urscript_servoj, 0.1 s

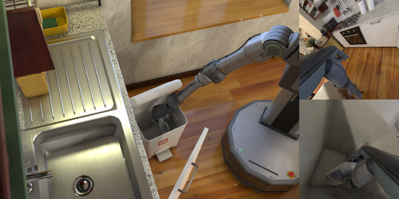R joints -4 30 31 25 -15 35, 235 -684 236, -15 12 -98, 57 -80 -18, 40, tips 18 22 148, 25 79 150, 5 80 149, -15 78 145, -33 98 130. L joints 22 136 124 119 -54 37, 444 405 1194, 0 0 -100, -100 0 0, 114, tips 18 13 147, 25 -124 148, 5 -124 149, -15 -125 145, -33 -123 122. Torso joints 592. Camera 1197 -324 2241, -46 -22 -86, -48 88 4
servoj([-0.0719, 0.5196, 0.5332, 0.4295, -0.2546, 0.6032]) # right
rq_move(165) # right
set_thumb([0.018, 0.022, 0.148]) # right
set_index([0.025, 0.079, 0.150]) # right
set_middle([0.005, 0.080, 0.149]) # right
set_ring([-0.015, 0.078, 0.145]) # right
set_little([-0.033, 0.098, 0.130]) # right
servoj([0.3789, 2.3699, 2.1596, 2.0746, -0.9364, 0.6456]) # left
rq_move(0) # left
set_thumb([0.018, 0.013, 0.147]) # left
set_index([0.025, -0.124, 0.148]) # left
set_middle([0.005, -0.124, 0.149]) # left
set_ring([-0.015, -0.125, 0.145]) # left
set_little([-0.033, -0.123, 0.122]) # left
set_torso([0.592])

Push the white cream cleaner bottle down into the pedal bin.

servoj([-0.0770, 0.5224, 0.5476, 0.4295, -0.2660, 0.6054]) # right
rq_move(163) # right
set_thumb([0.018, 0.021, 0.148]) # right
set_index([0.024, 0.080, 0.149]) # right
set_middle([0.005, 0.081, 0.149]) # right
set_little([-0.033, 0.099, 0.130]) # right
servoj([0.3796, 2.3687, 2.1602, 2.0734, -0.9373, 0.6466]) # left
